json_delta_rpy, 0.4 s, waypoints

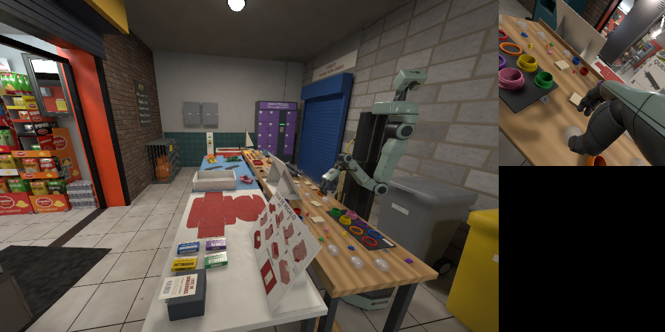R 79 -424 76, 1 0 -100, 24 -97 1, 56, tips 20 18 149, 31 93 150, 8 94 150, -13 49 80. Base. Camera 1046 -1124 565, -95 14 -28, 14 99 2

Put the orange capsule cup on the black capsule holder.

{"arm": {"position": {"x": -111.7, "y": 21.8, "z": -1.0}, "rotation": {"roll": 0.2, "pitch": 0.8, "yaw": -21.7}, "grip": 0.48, "thumb": {"thumb_x": 0.1, "thumb_y": -0.3, "thumb_z": 0.0}, "index": {"index_x": -0.1, "index_y": -0.7, "index_z": 0.0}, "ring": {"ring_x": 0.0, "ring_y": 0.2, "ring_z": -0.6}}, "base": {"forward": 0.1, "left": 0.0, "turn_left": 0.0}}
